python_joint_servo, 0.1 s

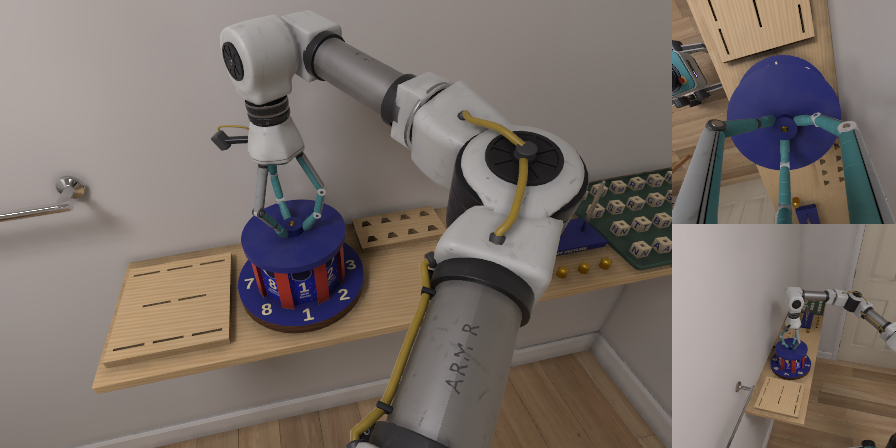R joints 122 48 -101 72 -79 99 -107, 649 -305 149, 1 -2 -100, 65 -76 2, 30, tips 0 -20 198, 18 12 199, -19 13 199. Torso joints 215. Base. Camera 101 -262 592, 75 -17 -64, -27 -96 -7
arm.servo_j([2.131, 0.841, -1.765, 1.265, -1.386, 1.731, -1.867])
arm.gripper.move(0.030)
arm.move_thumb(0.000, -0.020, 0.198)
arm.move_index(0.018, 0.012, 0.199)
arm.move_middle(-0.019, 0.013, 0.199)
torso.move(0.215)
base.move(0.000, 0.000, 0.000)

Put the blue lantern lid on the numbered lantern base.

arm.servo_j([2.124, 0.842, -1.765, 1.271, -1.389, 1.723, -1.863])
arm.gripper.move(0.015)
arm.move_thumb(0.000, 0.004, 0.190)
arm.move_index(-0.017, -0.006, 0.182)
arm.move_middle(0.016, -0.007, 0.183)
